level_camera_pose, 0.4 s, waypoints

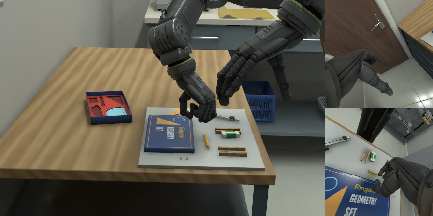R 80 434 1144, -18 98 7, 92 19 -33, 5, tips 15 27 90, 15 52 91, 5 36 63, -8 34 56, -18 33 50. L 143 251 778, 0 100 0, 99 0 12, 81, tips 13 10 103, 18 -89 104, 3 -90 105, -11 -90 102, -24 -88 86. Base. Camera 486, 1 33 94, 100 -2 0
R520609536482598507592519467005t500500500i500500500m500500500r500500500l500500500 L536563444500600500599500512081t500500500i500500500m500500500r500500500l500500500 B500500500

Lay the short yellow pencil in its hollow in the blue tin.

R527614530481598500598519504005i500501500 L536563445500600500599500512081
